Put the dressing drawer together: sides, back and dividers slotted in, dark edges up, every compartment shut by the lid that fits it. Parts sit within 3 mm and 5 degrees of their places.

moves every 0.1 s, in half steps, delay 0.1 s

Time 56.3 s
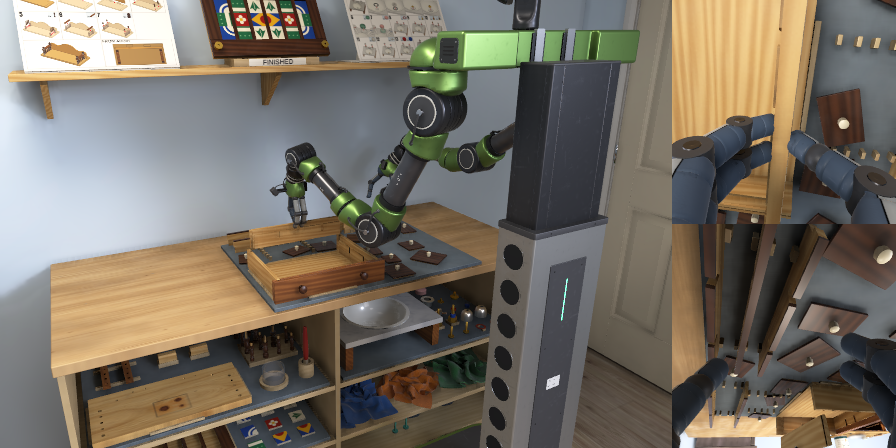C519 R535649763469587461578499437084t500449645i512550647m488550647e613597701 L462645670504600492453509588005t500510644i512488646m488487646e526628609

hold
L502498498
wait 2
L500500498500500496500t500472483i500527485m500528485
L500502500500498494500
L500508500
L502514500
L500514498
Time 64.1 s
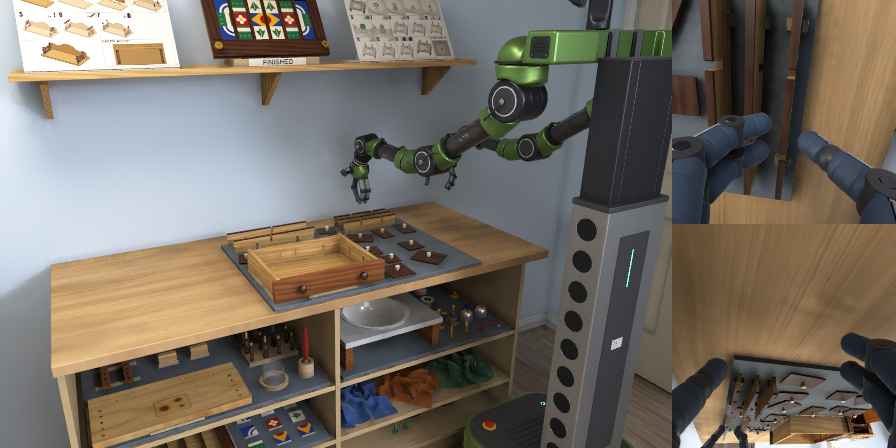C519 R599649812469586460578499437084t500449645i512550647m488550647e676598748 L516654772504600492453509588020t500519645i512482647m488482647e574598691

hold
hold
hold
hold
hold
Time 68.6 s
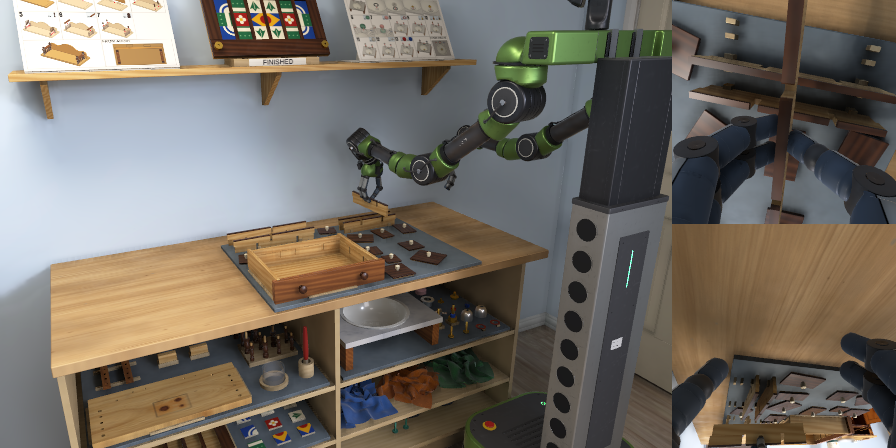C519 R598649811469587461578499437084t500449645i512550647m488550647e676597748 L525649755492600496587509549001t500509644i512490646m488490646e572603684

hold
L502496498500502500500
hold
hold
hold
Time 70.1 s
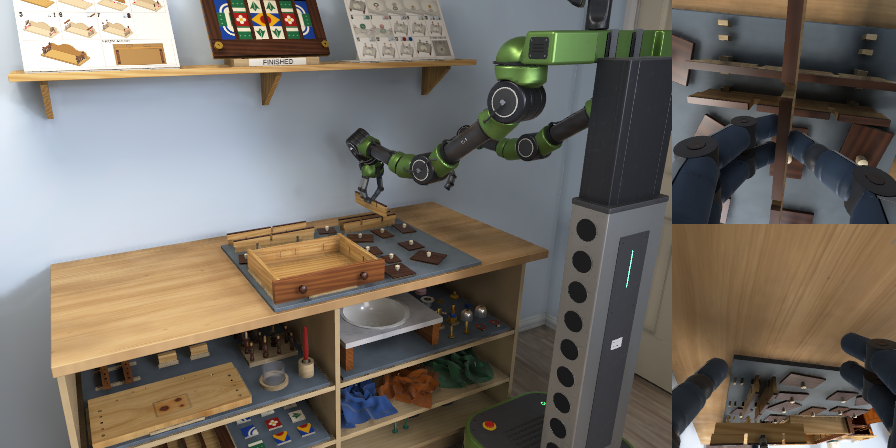C519 R598650811469586460578499437084t500449645i512550647m488550647e676597747 L525649754493600496588509547001t500509644i512490646m488491646e571602683

B487520500
B483526500
B479532500
B475538500
B472544500
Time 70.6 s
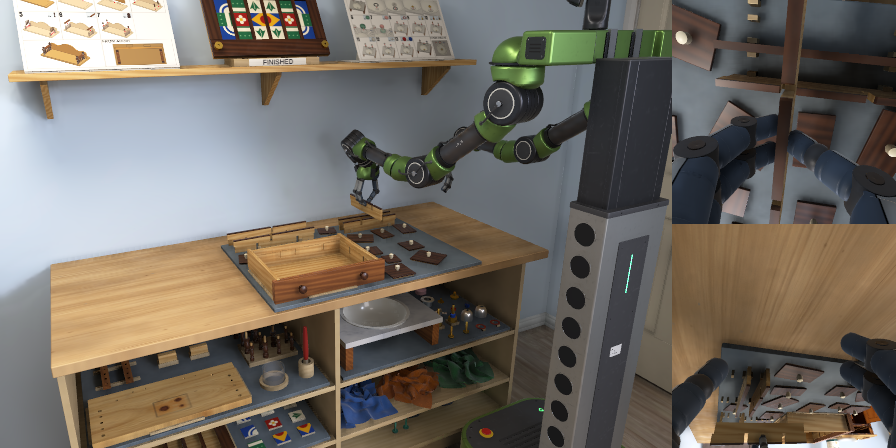C519 R590649795469587461578499437084t500449645i512550647m488550647e668598732 L517649739493600496588509547001t500509644i512490646m488491646e563603668

B469548500
B467552500
B464555500
B462559500
B461560500
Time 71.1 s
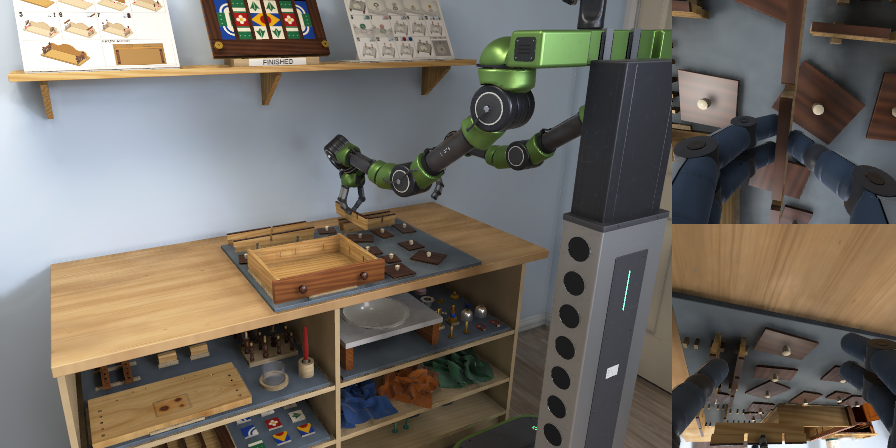C519 R574649766469587461578499437084t500449645i512550647m488550647e652598703 L501649710493600496588509547001t500509644i512490646m488491646e548603639

B460562500
L502498498 B460562500
B460562500
B461560500
B461559500
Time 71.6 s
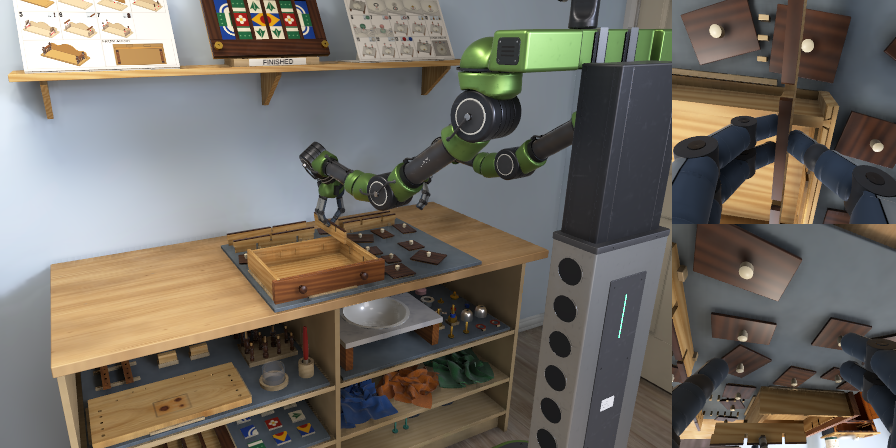C519 R556649732469587461578499437084t500449645i512550647m488550647e634597669 L483649675493600496588508547001t500509644i512490646m488491646e529602605

B463556500
B466553500
Lt500473484i500527485 B469549500
B471545500
B474540500
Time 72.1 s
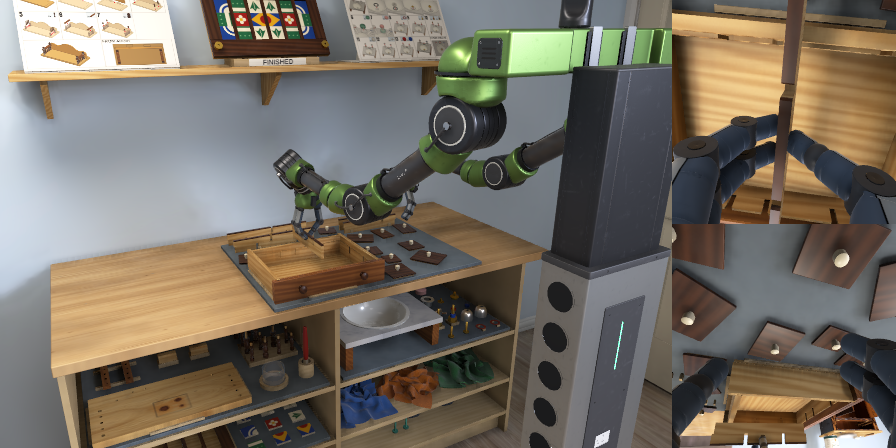C519 R540649703469587461578499437084t500449645i512550647m488550647e619597641 L468649647493600496588508547001t500509644i512491646m488491646e514602577

B478534500
B482528500
B486521500
B490514500
B495508500
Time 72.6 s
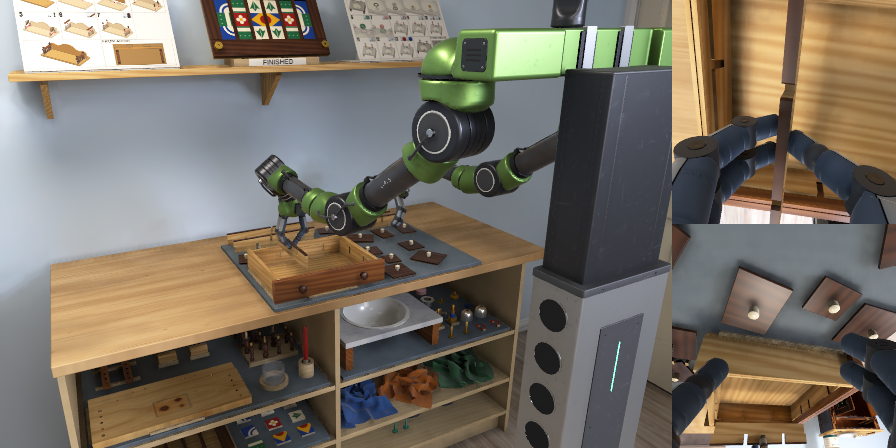C519 R533649689469587461578499437084t500449645i512550647m488550647e611597626 L460649633493600496588508547001t500509644i512491646m488491646e507602562

hold
hold
hold
hold
hold
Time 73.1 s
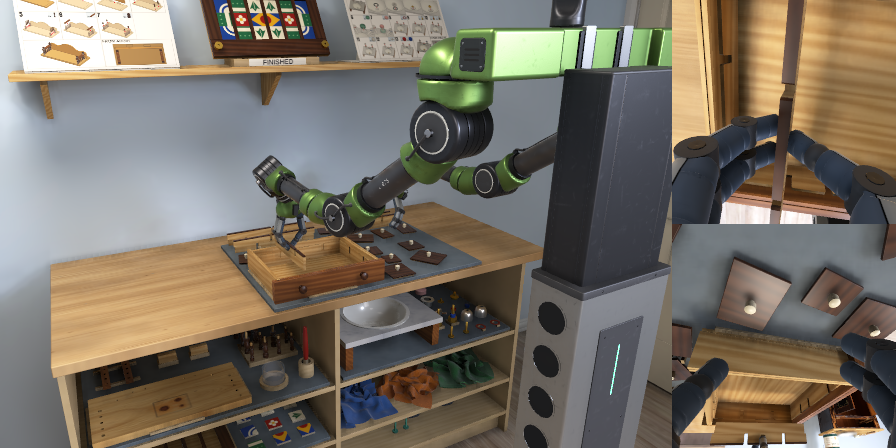C519 R533650689469587461578499437084t500449645i512550647m488550647e611597626 L460649632493600496588508547001t500509644i512491646m488491646e506602562

L508510508496500504500
L515526522492500506500
L515534524492500506500
L511534516494500504500
L506528504
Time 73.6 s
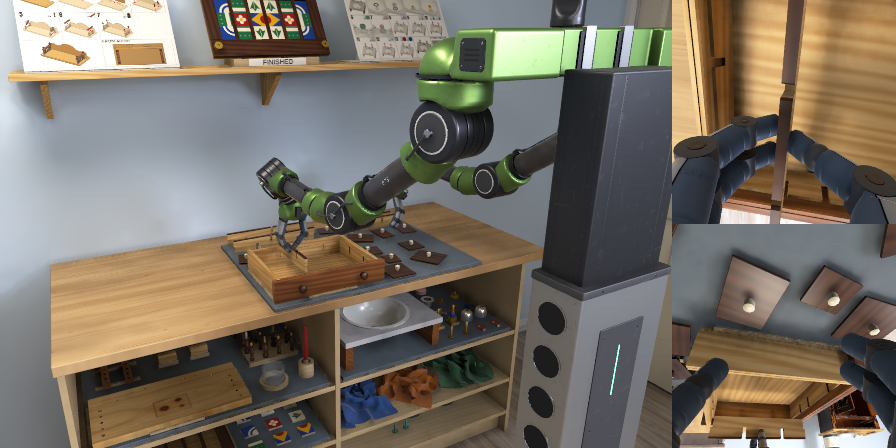C519 R532649688469587461578499437084t500449645i512550647m488550647e610597626 L461653635490599492588512547001t500509644i512491646m488491646e507600564

L504524498
L502516498
L500510500
L502508500502500502500
L502510498504500502500
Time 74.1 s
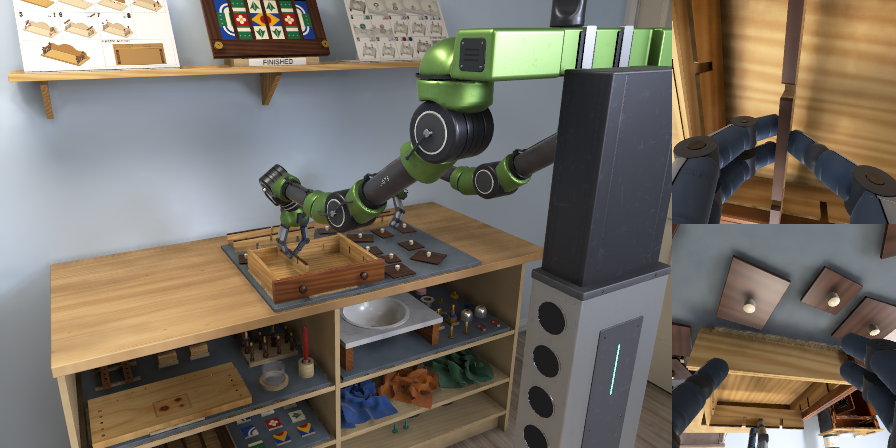C519 R533649688469587461578499437084t500449645i512550647m488550647e611597626 L461658635490599492587513547001t500509644i512491646m488491646e507600565

L504514496
L504514494504500502500
L504512496
L504512496
L502512498
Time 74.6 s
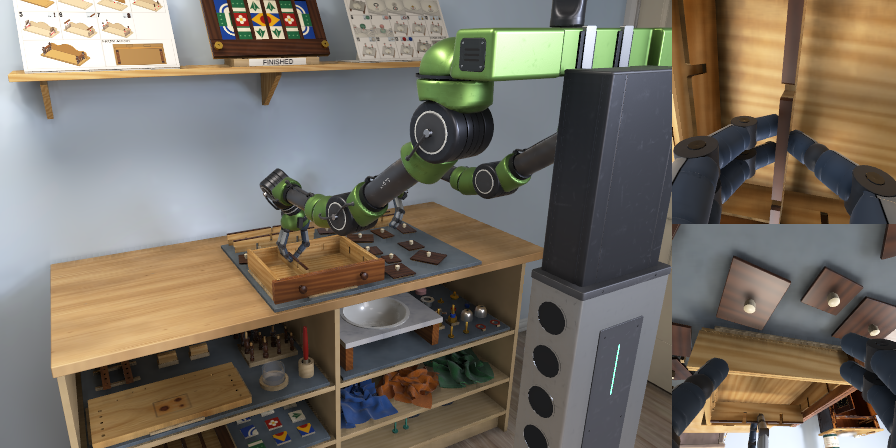C519 R533649688469587461578499437084t500449645i512550647m488550647e611597626 L461661635488599494587513547001t500509644i512491646m488491646e508602563

L502512498
L502508498
hold
hold
hold
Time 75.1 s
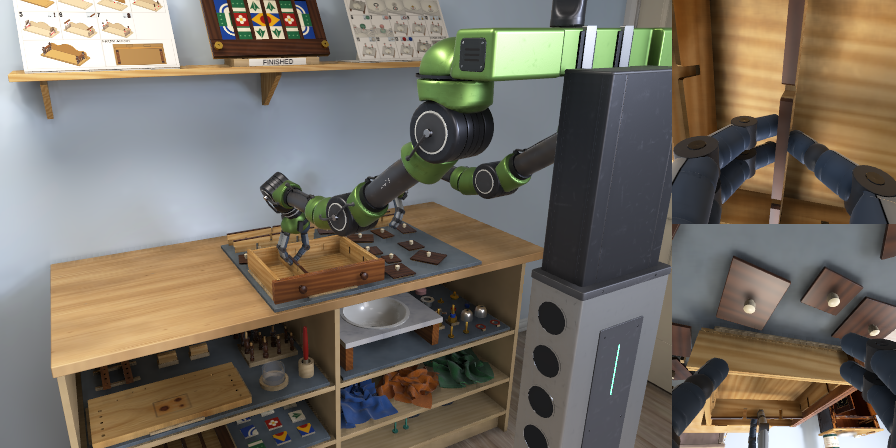C519 R533649688469587461578499437084t500449645i512550647m488550647e611597626 L461663635488599494587513547001t500509644i512491646m488491646e508603563

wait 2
L502486498t500473485i500527484m500528483
L502474498
L502474498
hold
L504492498
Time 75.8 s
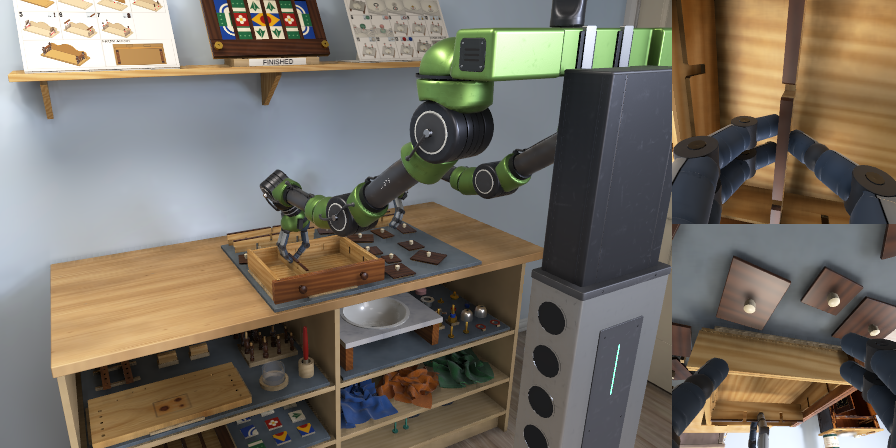C519 R532649688469587461578499437084t500449645i512550647m488550647e611597626 L461660635488599494587513547001t500509644i512491646m488491646e508603563

hold
hold
hold
L502500498
L502504496502500498500
L502508496
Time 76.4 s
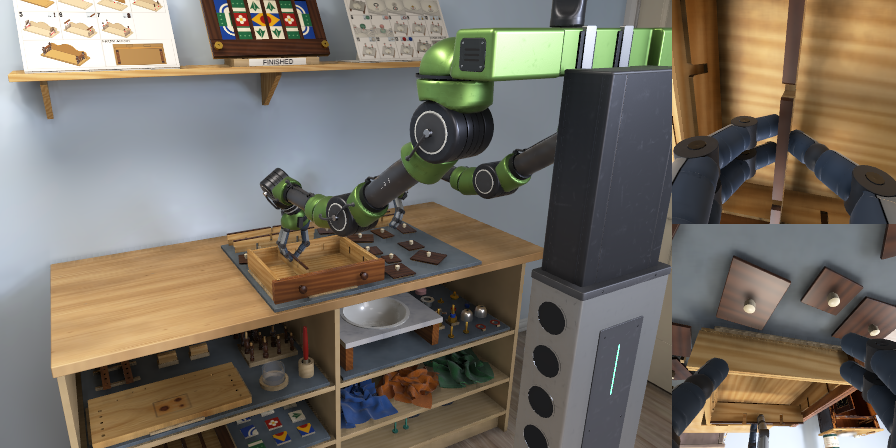C519 R533649688469587461578499437084t500449645i512550647m488550647e611597626 L461660635489599494587513547001t500509645i512491646m488491646e508603563

L502510496
L502512498
L502512498
hold
hold
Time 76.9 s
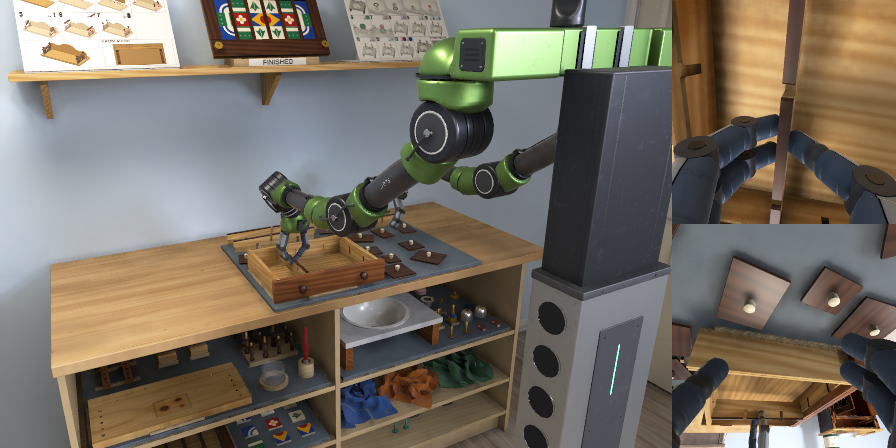C519 R533649688469587461578499437084t500449645i512550647m488550647e611597626 L461663635489599495588512547001t500509645i512491646m488491646e508603563

hold
hold
L502486498
L502476498
L502474498
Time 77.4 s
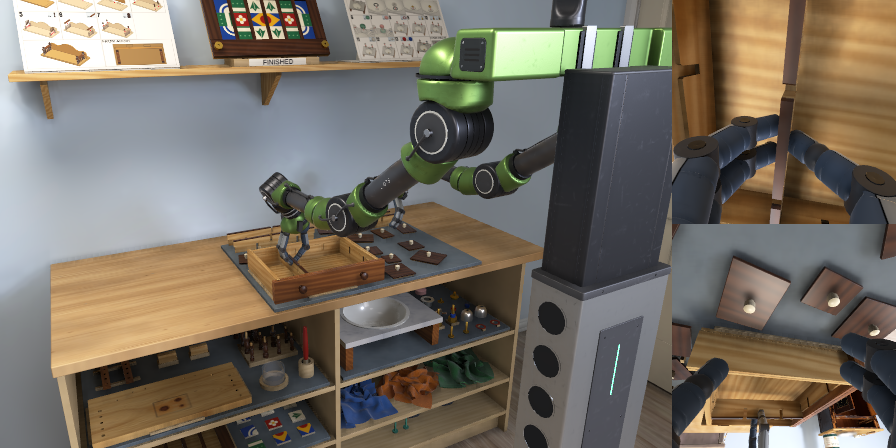C519 R533649688469587461578499437084t500449645i512550647m488550647e611597626 L461661635489599495587512547001t500509645i512491646m488491646e508603563

hold
hold
hold
hold
L502500498500498498500
L502504498
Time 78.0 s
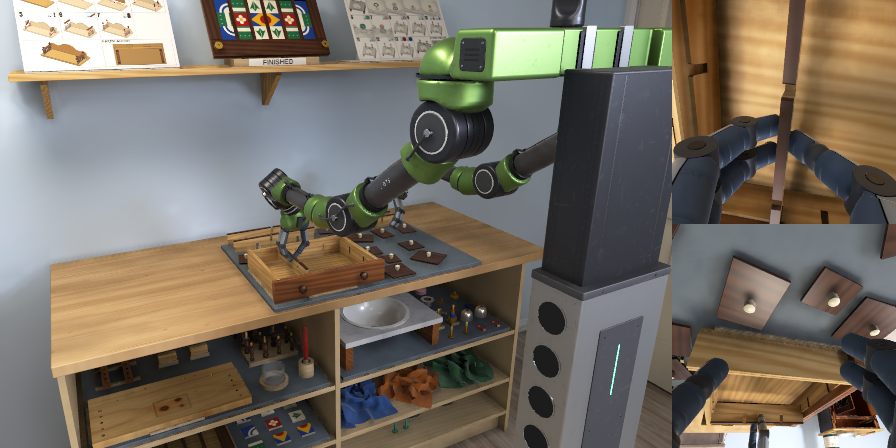C519 R533649688469587461578499437084t500449645i512550647m488550647e611597626 L461660635490599495587511547001t500509645i512491646m488491646e508602563

L502508498
L502510498
L502512498
L502512498
hold
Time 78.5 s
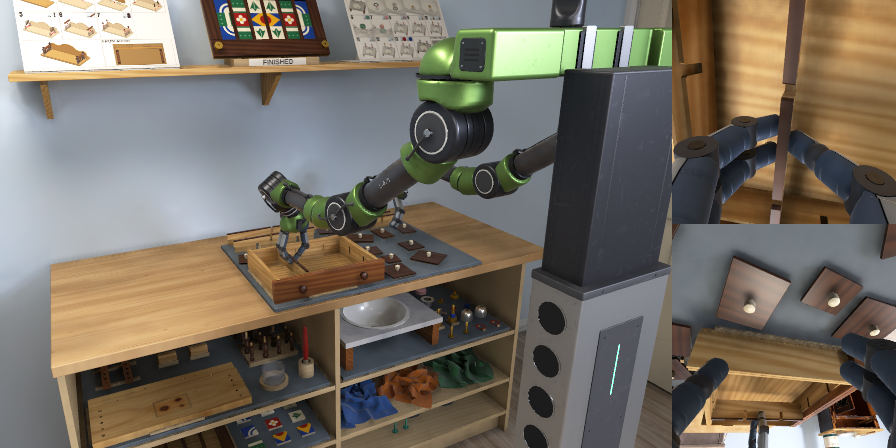C519 R533649688469587461578499437084t500449645i512550647m488550647e611597626 L461662635490599495587511548001t500509645i512491646m488491646e508602563

hold
hold
hold
L502486498
L502474498
L502474498
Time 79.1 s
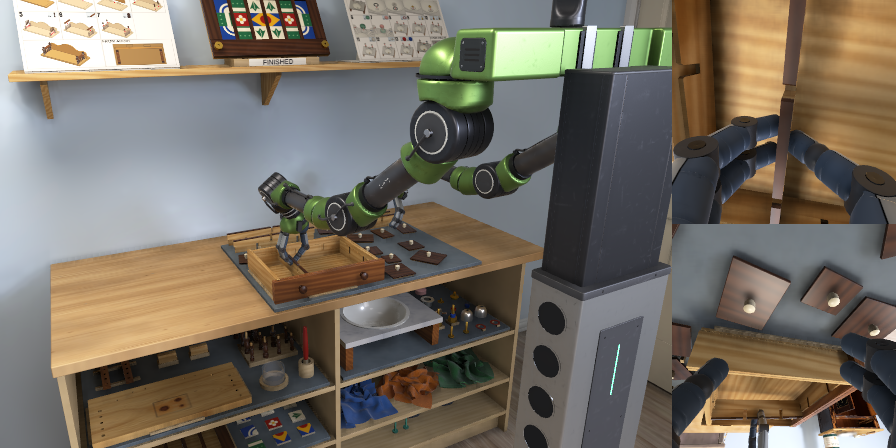C519 R533649688469587461578499437084t500449645i512550647m488550647e611597626 L461662635490599495587511548001t500509645i512491646m488491646e508602563

hold
hold
hold
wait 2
L504500498500500498500
L504504498500502498500
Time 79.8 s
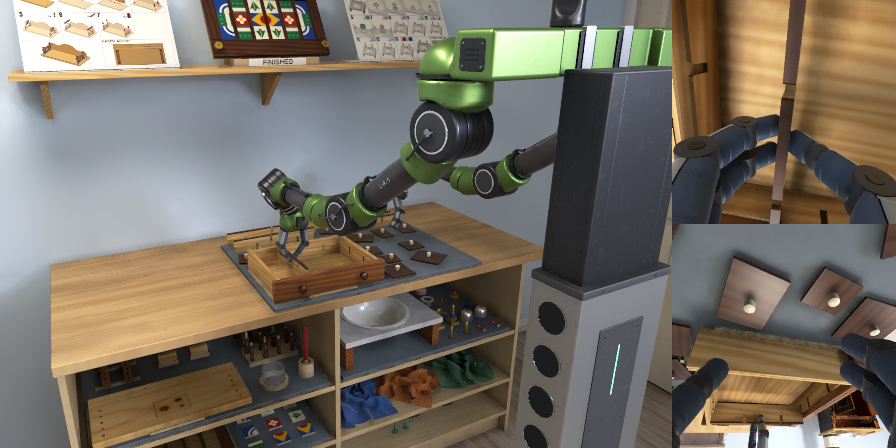C519 R533649688469587461578499437084t500449645i512550647m488550647e611597626 L461660635491599495587511548001t500509645i512491646m488491646e507602563

L504508498
L504510498
L504512498
L502512498
hold
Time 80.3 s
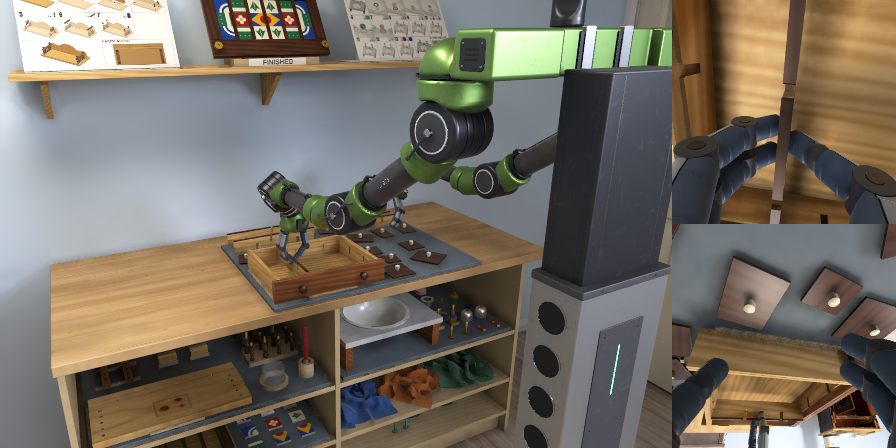C519 R533649688469587461578499437084t500449645i512550647m488550647e611597626 L461663635491599495588510547001t500509645i512491646m488491646e507602563

hold
hold
L502498498
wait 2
R534488489502502500500 L502510498
R567480478506504498500 L502520498500498500500
R603478467512504496500 L502526496
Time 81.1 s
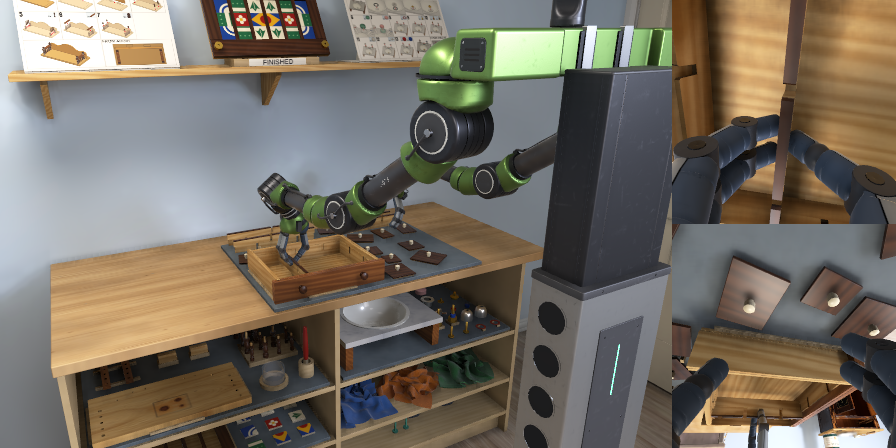C519 R535649688469587461577499436084t500449645i512550647m488550647e613602623 L461664635491599495588510547001t500509645i512491646m488491646e507601564

R619478460518504493500 L504520496t500479489i500521489m500522488
R629482458520502491500 L504512496t500493497i500507497m500508497
R633484458518504491500 Lt500501500i500499500m500499500
R635486458516506491500 L502500498t500502500i500498500m500498500
R637486458512508492500 Lt500503500i500497500m500497500
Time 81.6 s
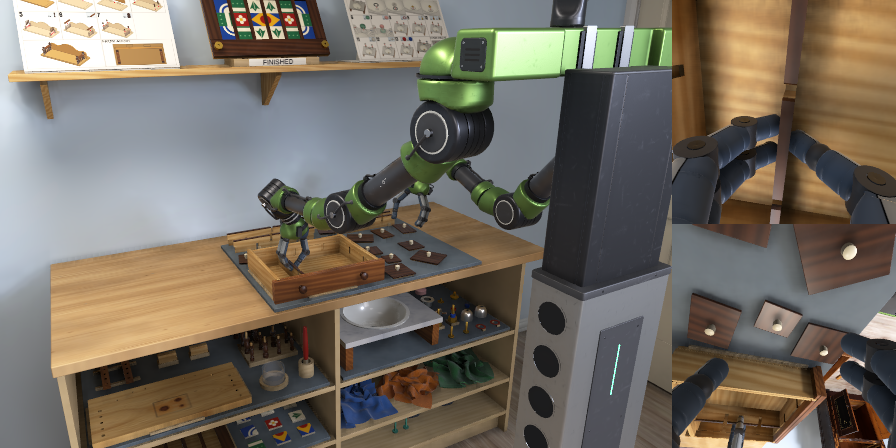C519 R559645680472592473575504434084t500449645i512550647m488550647e628621609 L461667635491599495587510548005t500511645i512490646m488490647e507601564

R637488460510510492500 Lt500504500i500496500m500496500
R639486459508512492500 L502492500t500507500i500493500m500493500
R639486459506514492500 L502462498
R639486457504516492500 L502432498i500496500m500496500
R639488457502518494500 L502426498500498500500
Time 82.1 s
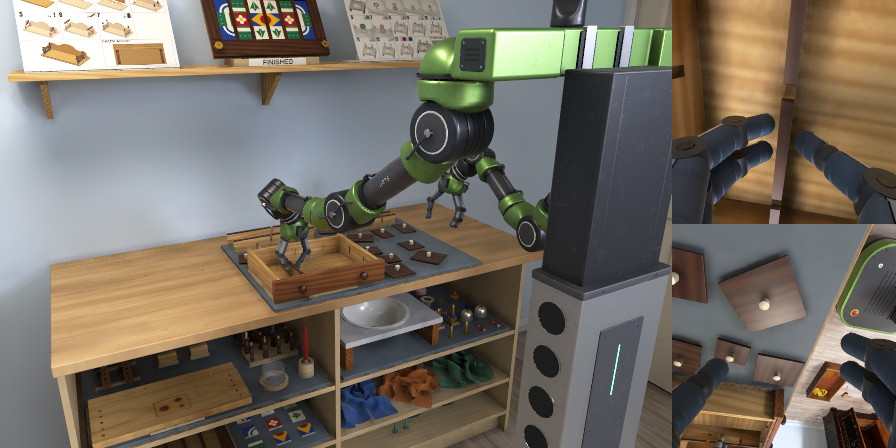C519 R589642672475595483569505428084t500449645i512550647m488550647e640630596 L461663635491599495587510548019t500519645i512482646m488482647e507601563

R639488457500520494500 L500440498498494500500
R639488459498522496500 L496460498498486498500
R639488461498522496500 L490476498498476496500
R637488462496524496500 L486486496500466494500
R637486460496526498500 L482492497500458494500
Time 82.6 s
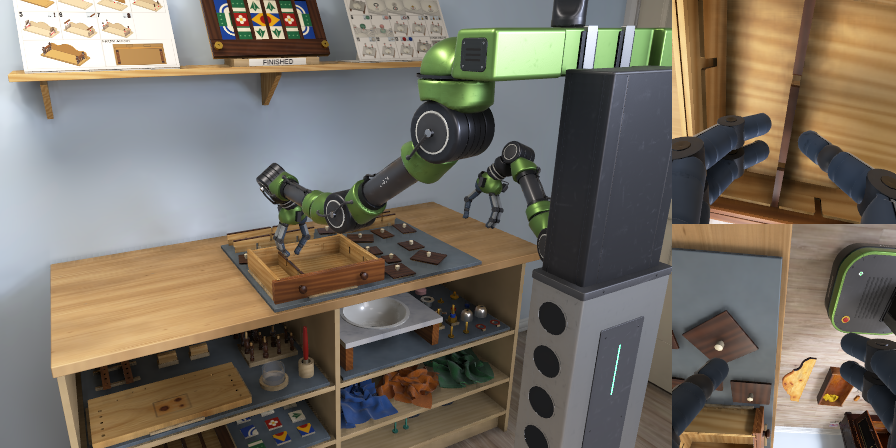C519 R615640665475596486558504419084t500449645i512550647m488550647e649634585 L460655635493600493583510555020t500519645i512482646m488482647e506600563

R637486460494528498500 L482496495500454494500
R639486459494528500500 L480496497500452494500
R637488460494528500500 L482496497500452494500
R635488460494528500500 L480496497502450494500
R631492462496524498500 L480496495502450494500
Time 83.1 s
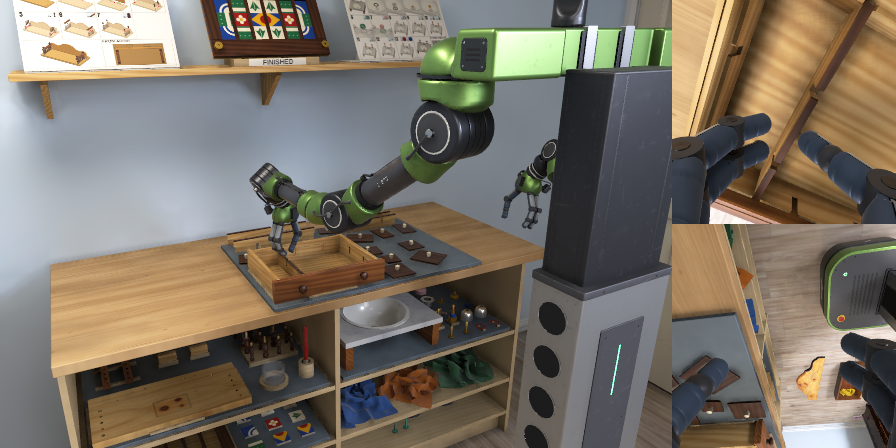C519 R642637657472595488541501409084t500449645i512550647m488550647e655636578 L456654635500600491561507579020t500519645i512482646m488482647e504600562

R625494464500520496500 L480496495502450494500
R615498466502516494500 L480496497502452494500
R601500469502512494500 L480496497504452494500
R569502478500508496500 L480496495504452494500
L480496495504452494500
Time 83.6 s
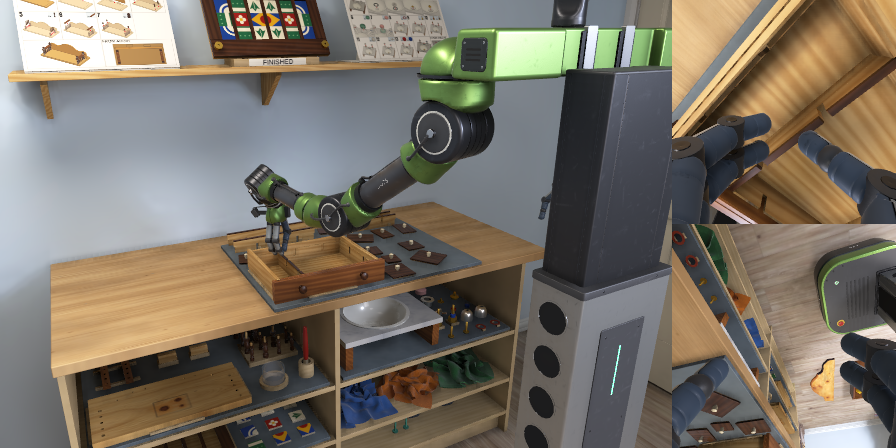C519 R666636650473596492529500404084t500449645i512550647m488550647e659636575 L452654634508600494530503595020t500519645i512482646m488482647e503602559

L480496495504452494500
L480496497506452496500
L480496497506452496500
R502498498 L480494495506452496500
L480496495506452496500
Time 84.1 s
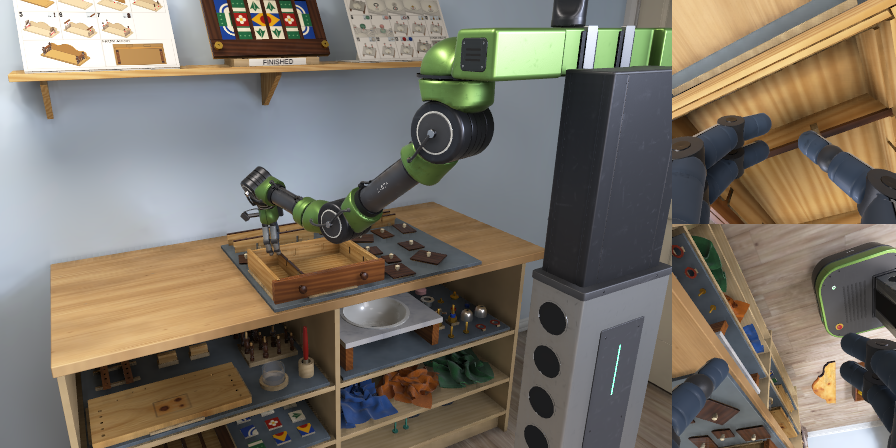C519 R669637649474596492528499404084t500449645i512550647m488550647e659636575 L448653634513599501496500600020t500519645i512482646m488482647e504605556

L482498495506452498500
L482500495506454498500
L484504495506456498500
L484506495506460498500
L486506496504464498500
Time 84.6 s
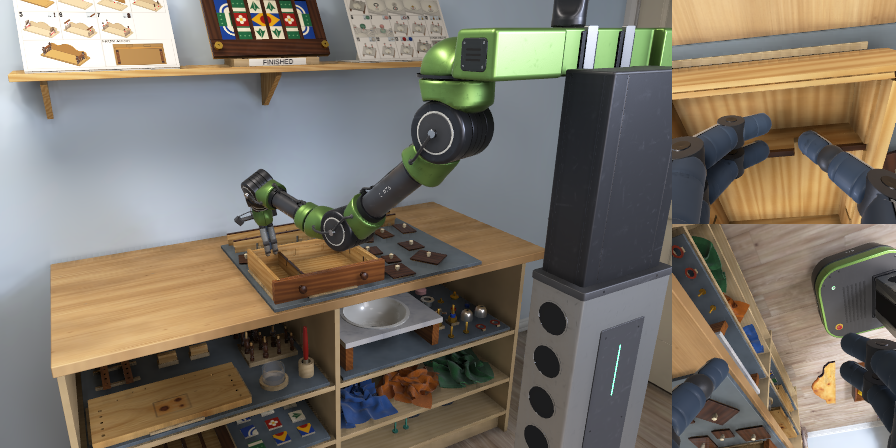C519 R669637649474596492528499404084t500449645i512550647m488550647e659636575 L444654633514599509464496593020t500519645i512482646m488482647e506609553

L492504496502476500500
L496500498502486500500
hold
hold
hold
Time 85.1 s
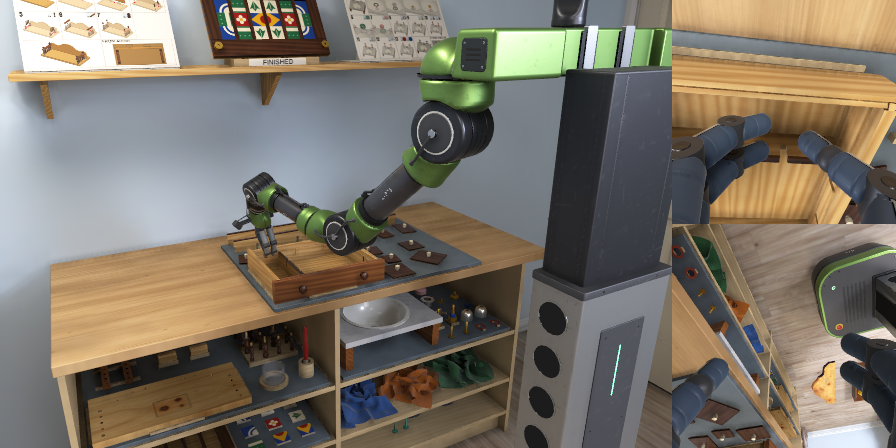C519 R669637649474596492528499404084t500449645i512550647m488550647e659636575 L442654633513598513451495587020t500519645i512482646m488482647e507610552

hold
hold
R500500500 L500500498
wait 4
B501498500
B503494500
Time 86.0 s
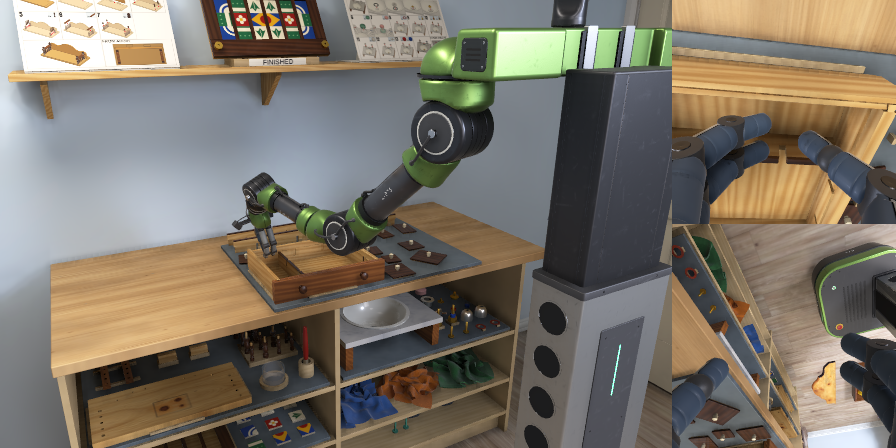C519 R669637649474596492528499404084t500449645i512550647m488550647e659636575 L442655634513598513451495587020t500519645i512482646m488482647e507610552

B507487500
B511480500
B515472501
B518466501
B521460500
